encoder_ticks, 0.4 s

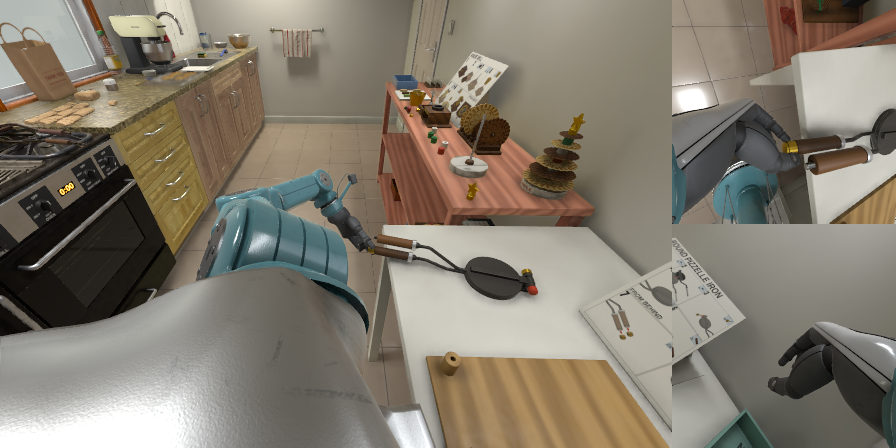R joints 51 24 -8 111 30 -80 8, 624 -240 290, 49 11 -87, 84 19 50, 12, tips 15 28 124, 15 67 126, 6 44 74. L joints -25 58 37 55 112 -81 49, 286 608 22, 49 -84 -23, -17 -35 92, 11, tips 16 -28 125, 16 -64 126, 6 -43 74. Torso joints 277. Base. Head 80 39. Camera 95 85 543, 14 77 -62, 98 -18 0
2626,2323,1960,3312,2392,1142,2143,12,15,28,124,15,67,126,6,44,74,1762,2712,2468,2674,3320,1123,2604,11,16,-28,125,16,-64,126,6,-43,74,277,0,0,2048,2954,2488

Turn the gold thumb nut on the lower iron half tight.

2627,2323,1959,3311,2391,1142,2143,12,15,28,125,16,67,126,6,44,74,1609,2479,2648,3058,3130,1473,2479,0,17,-41,121,17,-50,122,6,-43,69,276,0,0,2048,2953,2488
